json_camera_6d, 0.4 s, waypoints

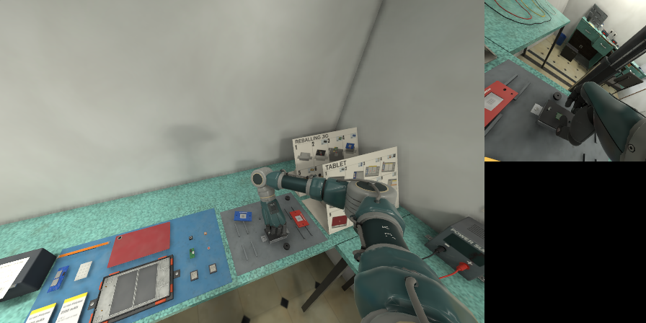R 138 270 646, 8 82 57, 30 53 -79, 9, tips 18 29 107, 18 64 108, 7 43 74, -10 40 66, -22 40 59. Base. Camera 652, 0 -80 -60
{"arm": {"position": [0.138, 0.270, 0.646], "rotation": [0.950, -0.233, 0.206, 0.302, 0.529, -0.793], "gripper": 0.009, "thumb": [0.018, 0.029, 0.107], "index": [0.018, 0.064, 0.108], "middle": [0.007, 0.043, 0.074], "ring": [-0.010, 0.040, 0.066], "little": [-0.022, 0.040, 0.059]}, "base": [0.000, 0.000, 0.000]}

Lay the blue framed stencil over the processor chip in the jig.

{"arm": {"position": [0.138, 0.270, 0.646], "rotation": [0.950, -0.234, 0.206, 0.302, 0.529, -0.793], "gripper": 0.053, "thumb": [0.018, -0.003, 0.124], "index": [0.015, 0.100, 0.125], "middle": [0.007, 0.044, 0.073], "ring": [-0.010, 0.041, 0.066], "little": [-0.022, 0.040, 0.060]}, "base": [0.000, 0.000, 0.000]}
